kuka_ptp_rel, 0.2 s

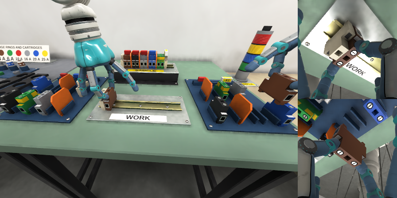R joints 105 73 -110 120 -69 52 51, 396 -232 115, -1 24 -97, -100 -6 -1, 33, tips 0 -22 122, 76 0 122, 0 24 123, -76 0 122. L joints 86 54 -92 114 -89 62 79, 404 155 49, -1 -14 -99, 100 6 -2, 33, tips 0 22 121, 75 0 122, 0 -24 122, -76 0 121. Torso joints 454. Base. Head 7 36. Camera 164 11 207, 80 10 -59, 13 -99 0

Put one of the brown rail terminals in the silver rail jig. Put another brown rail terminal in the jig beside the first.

R: PTP_REL {A1 0.22, A2 -0.32, A3 0.17, A4 -0.03, A5 0.15, A6 0.10, A7 0.37}
R: GRIP(18.6)
L: PTP_REL {A1 -0.09, A2 -0.04, A3 -0.05, A4 -0.03, A5 -0.11, A6 -0.07, A7 0.02}
L: GRIP(17.8)
L: SET_thumb({thumb_x 0.0, thumb_y 6.6, thumb_z 6.3})
L: SET_middle({middle_x 0.0, middle_y -8.5, middle_z 10.8})
